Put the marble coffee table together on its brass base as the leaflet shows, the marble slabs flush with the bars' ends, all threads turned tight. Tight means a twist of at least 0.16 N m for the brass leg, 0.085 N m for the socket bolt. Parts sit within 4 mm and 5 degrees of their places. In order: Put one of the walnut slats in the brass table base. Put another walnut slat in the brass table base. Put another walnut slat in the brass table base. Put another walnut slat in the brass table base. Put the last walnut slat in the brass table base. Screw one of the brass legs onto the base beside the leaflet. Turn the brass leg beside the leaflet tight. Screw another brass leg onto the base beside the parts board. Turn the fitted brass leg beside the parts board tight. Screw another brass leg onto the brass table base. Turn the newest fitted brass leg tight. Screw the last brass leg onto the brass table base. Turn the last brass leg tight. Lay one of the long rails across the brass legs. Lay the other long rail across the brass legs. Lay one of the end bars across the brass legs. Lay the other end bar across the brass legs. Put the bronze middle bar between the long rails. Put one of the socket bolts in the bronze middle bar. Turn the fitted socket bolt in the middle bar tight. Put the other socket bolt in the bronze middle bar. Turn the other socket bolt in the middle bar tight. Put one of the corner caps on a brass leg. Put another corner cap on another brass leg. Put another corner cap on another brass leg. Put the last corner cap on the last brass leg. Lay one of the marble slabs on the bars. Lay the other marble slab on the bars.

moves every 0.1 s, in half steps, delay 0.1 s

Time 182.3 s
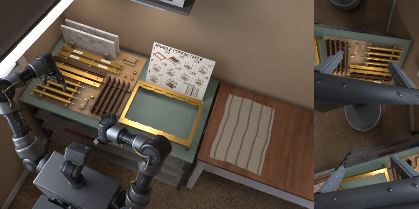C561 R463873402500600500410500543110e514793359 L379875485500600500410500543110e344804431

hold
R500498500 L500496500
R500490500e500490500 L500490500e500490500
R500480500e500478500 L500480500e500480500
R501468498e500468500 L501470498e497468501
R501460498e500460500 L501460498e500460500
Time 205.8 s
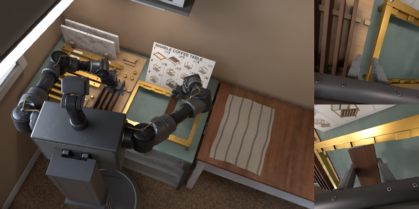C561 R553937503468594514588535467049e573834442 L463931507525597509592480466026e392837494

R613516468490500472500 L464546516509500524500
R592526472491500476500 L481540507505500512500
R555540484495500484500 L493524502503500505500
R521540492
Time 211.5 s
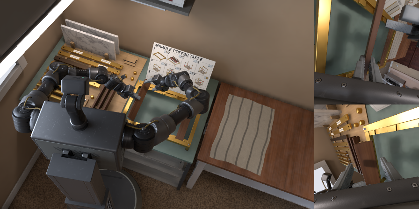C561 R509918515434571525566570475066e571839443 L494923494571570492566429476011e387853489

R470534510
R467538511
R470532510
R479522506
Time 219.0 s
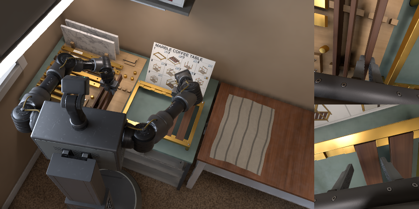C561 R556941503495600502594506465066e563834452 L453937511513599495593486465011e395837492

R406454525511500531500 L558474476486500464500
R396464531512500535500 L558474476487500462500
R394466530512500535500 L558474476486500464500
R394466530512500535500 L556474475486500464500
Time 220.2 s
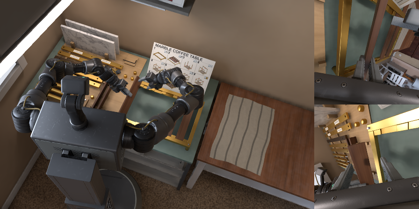C561 R499919519437574524569568474066e565839449 L481924499566571474566429475011e383849491

hold
hold
hold
L500500500501500498500
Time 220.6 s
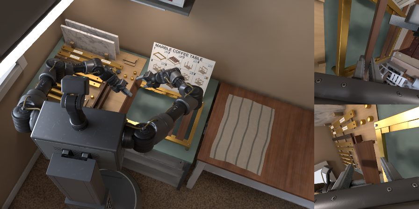C561 R496918520434571525566571475066e564841449 L481924499566571474566429475011e383849491

hold
R500502500
hold
hold
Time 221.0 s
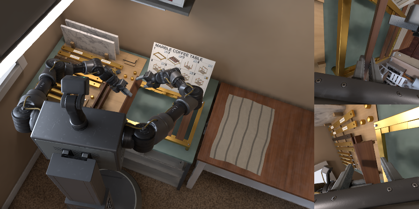C561 R496918520434571525566571475066e564841449 L481924499566570474566429475011e383849491

hold
R489510503
R479524508501500498500
R467536511
R462538513501500498500
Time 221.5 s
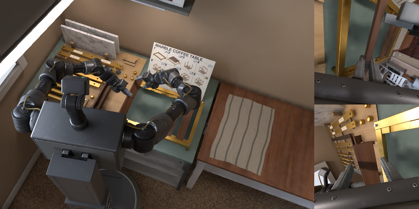C561 R494921521434571525566570475066e562843451 L481924499566570474566429475011e383849491

R469532511
R479524508
R489512503
R496504501 L501498498
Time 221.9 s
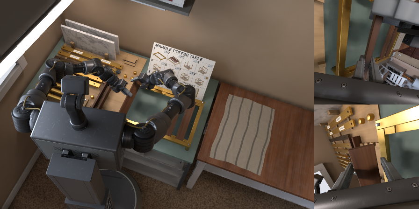C561 R488928523434571525567570475066e555847454 L481924499566570474566429475011e383849491

hold
R500500500501500498460
R500500500501500498460
R498498499500500500460
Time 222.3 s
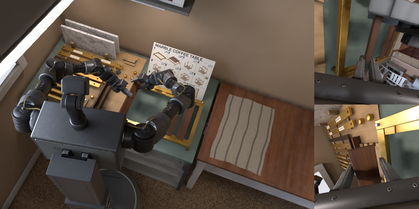C561 R488928523435572525567570475050e555847454 L481924499566570474566429475011e383849491

R498500499500500500460
R500498500500500500490
R500500500500500500490
R500500500500500500490
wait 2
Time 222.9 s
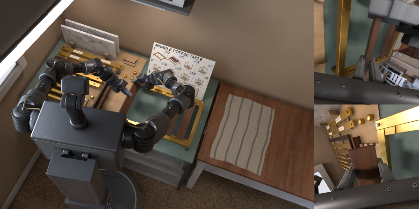C561 R488928523435572525567570475049e555847454 L481924499566570474566429475011e383849491

hold
hold
L500500500500500500519
hold
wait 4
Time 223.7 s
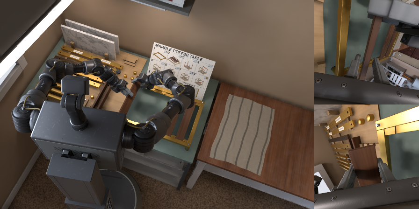C561 R488928524435572525567570475049e555847454 L481924499566570474566429475030e383849491

R508504496 L491490501
R524516491499500497500 L475474507
R549526484495500490500 L455472517502500507496
R574526479492500479500 L435486528506500521500
R591520478490502472500 L425506531511500531500
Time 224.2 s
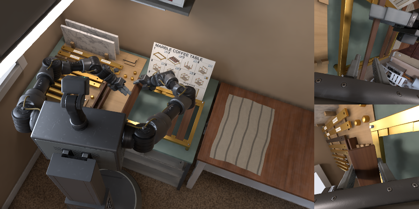C561 R492931522437574524569567475049e556848453 L477920501565572475567430475027e378846493

R598518476489500467500 L425524533515500538500
R598518476487500467500 L428536530516500543500
R595516477488500465500 L432538531516500543500
R595516477488502465500e500466513 L432538531514500542500
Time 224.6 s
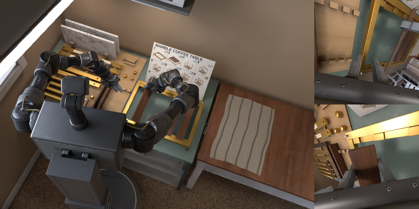C561 R514936517457588518583547470049e560840453 L460925508542589484583455469026e380837495

R593516476487500467500 L430536531514500542500
R595516477487500467500 L430534531516500543500
R596520475487500467500 L430536531516500543500
R575528479490500472500 L444538527514500536500
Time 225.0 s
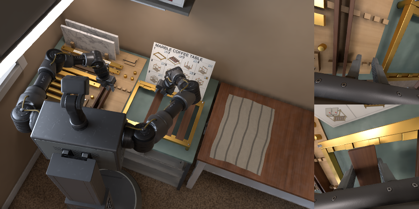C561 R530939513476596511591526467049e560836454 L448931514519598492592480466026e386834495

R543538488495500484500 L461542517509500524500
R516538497498500493500 L479538508506500514500
R503522499
hold
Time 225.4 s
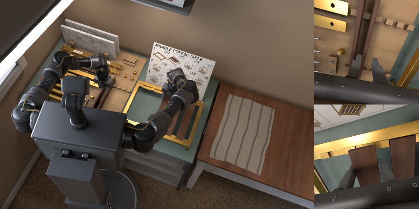C561 R541946510489599507593513466049e557839456 L439939518500600499594499465026e393837493

hold
hold
L500500500
hold
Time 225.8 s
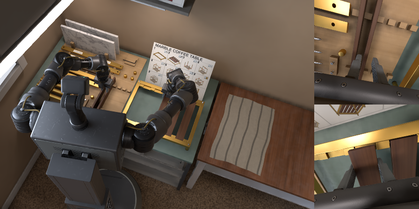C561 R541946510489599507593513466049e557839456 L439940518499600500594501465026e394837493

hold
hold
hold
R500504500 L501518498
R500512500 L501540498
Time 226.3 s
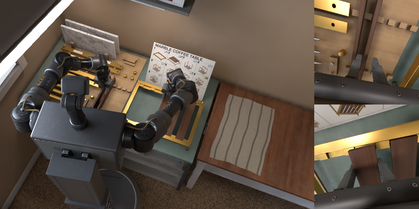C561 R541946510489599507593513466049e556840456 L439940518499600500594501465026e395838492

R501516498 L499558497
R499512497500498500500 L498564499501500498500
R497506497 L500554500
R497502495 L500540500501500498474
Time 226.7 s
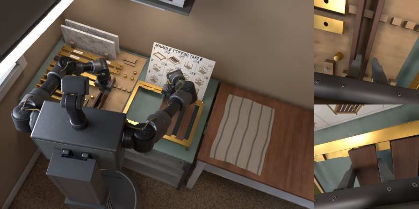C561 R541949510489599507593513467049e556841456 L439950517500600499594500465026e397845490

R497504495497500501500 L498520499
R499506497 L501508498
R498508499496500501500
R501508498496500501500
